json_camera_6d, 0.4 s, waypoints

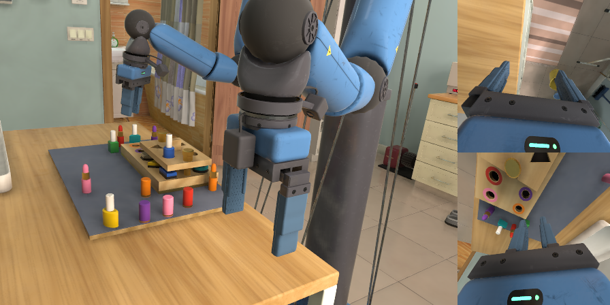R -268 -117 1043, -20 91 36, -31 29 -91, 27. L 34 82 459, -7 94 32, 53 31 -79, 94. Base. Camera 409, 7 -94 -32
{"right": {"position": [-0.268, -0.117, 1.043], "rotation": [0.929, 0.293, -0.224, -0.310, 0.288, -0.906], "gripper": 0.027}, "left": {"position": [0.034, 0.082, 0.459], "rotation": [0.847, -0.114, 0.519, 0.527, 0.310, -0.791], "gripper": 0.094}, "base": [0.000, 0.000, 0.000]}

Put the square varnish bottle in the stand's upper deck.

{"right": {"position": [-0.342, -0.086, 1.130], "rotation": [0.936, 0.292, -0.195, -0.281, 0.289, -0.915], "gripper": 0.027}, "left": {"position": [0.033, 0.082, 0.459], "rotation": [0.847, -0.114, 0.519, 0.527, 0.309, -0.792], "gripper": 0.094}, "base": [0.000, 0.000, 0.000]}
